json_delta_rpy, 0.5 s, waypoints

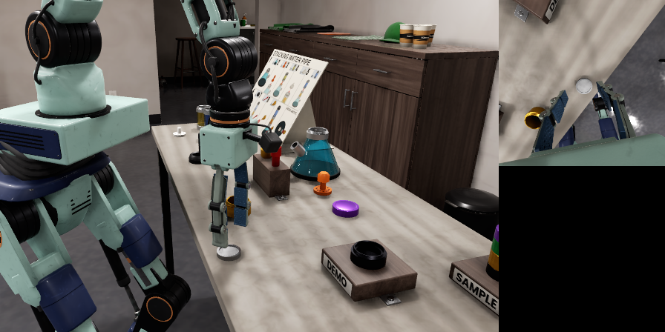R 427 -77 837, 0 0 -100, -2 -100 0, 70. Base. Camera 702 -670 1192, -35 87 -35, 92 38 1

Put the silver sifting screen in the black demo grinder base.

{"arm": {"position": {"x": -1.6, "y": -1.8, "z": -0.9}, "rotation": {"roll": -0.1, "pitch": 0.2, "yaw": 0.0}, "grip": 0.44}, "base": {"forward": -0.1, "left": 0.0, "turn_left": 0.0}}
